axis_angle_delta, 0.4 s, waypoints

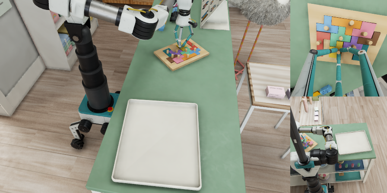R 542 156 854, 0 0 -100, -94 -34 0, 8, tips 0 -10 199, 8 5 199, -9 6 199. Base. Camera 573 -977 1660, -15 65 -75, 98 19 -3

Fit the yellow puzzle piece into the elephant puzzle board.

position: 0.0 0.0 -0.1; rotation: -0.16 -0.11 0.98 0.5; gripper: 1.4; thumb: 0.0 -0.3 0.1; index: 0.3 0.2 0.1; middle: -0.3 0.2 0.1
base: 0.0 0.0 0.0
